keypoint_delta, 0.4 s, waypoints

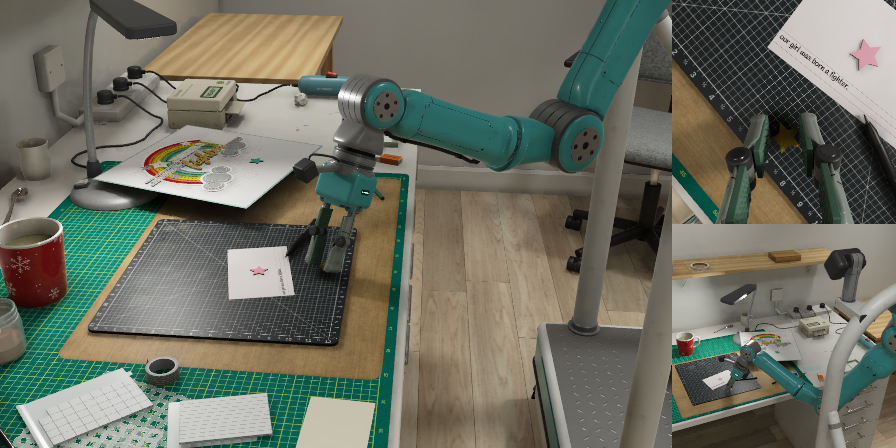R -17 571 1035, -28 91 -31, -74 0 67, 25. Camera 1344, 0 45 90, 100 0 0

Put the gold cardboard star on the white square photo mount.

R500467499497500504503500498
